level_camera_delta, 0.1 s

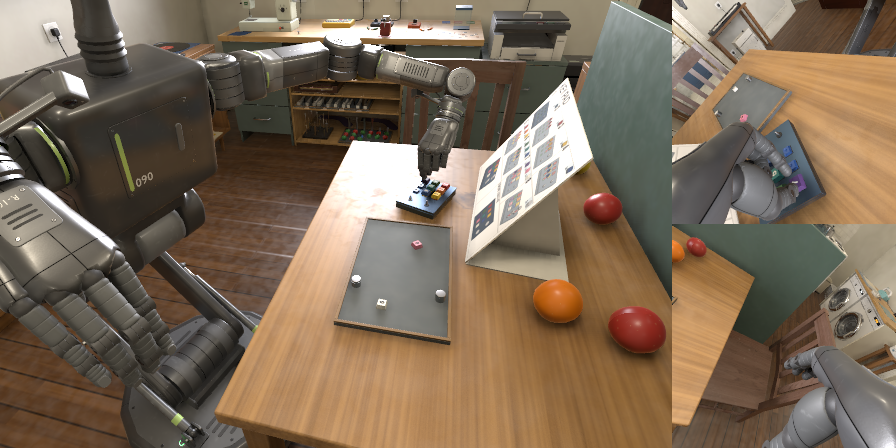R -208 271 228, 0 100 0, 87 0 -50, 96, tips 15 -12 123, 21 106 124, 4 106 125, -13 107 122, -28 104 102. L 215 507 888, 0 100 0, 58 0 82, 2, tips 15 -34 124, 16 -58 125, 7 -44 71, -10 -40 62, -21 -40 57. Camera 560, -2 60 80, 100 4 0

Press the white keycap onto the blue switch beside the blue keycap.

R500500500 L490485472500497500511t500507501i499492501m500501503r500501503l500501502
